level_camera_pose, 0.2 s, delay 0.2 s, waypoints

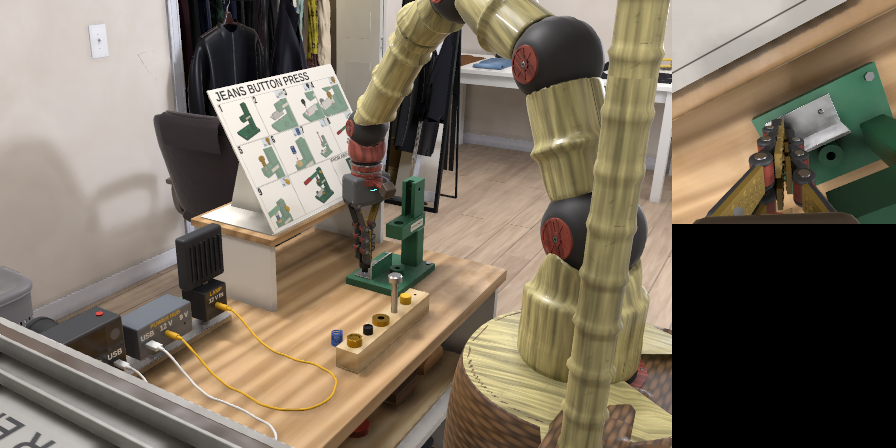R 61 602 1394, 0 100 0, 84 0 54, 0. Base. Camera 668, 0 36 93, 100 0 0
R515650599500600500584500554000 B500500500

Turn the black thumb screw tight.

R515652599500600500592500460000 B500501500
